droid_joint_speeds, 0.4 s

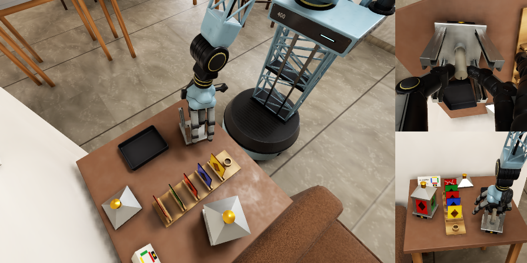R joints -9 40 -10 116 15 14 -80, 700 1 112, 20 -4 -98, 37 93 4, 17, tips 0 -21 175, 30 97 176, 0 18 177, -30 95 176. Torso joints 589. Camera 949 326 718, -31 -39 -87, -76 65 -2

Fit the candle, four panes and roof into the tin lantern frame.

[0.02, 0.04, 0.02, 0.00, 0.00, -0.04, 0.00, 0.99, 0.000, 0.000, 0.000, 0.000, 0.000, 0.000, 0.000, 0.000, 0.000, 0.000, 0.000, 0.000, 0.000]
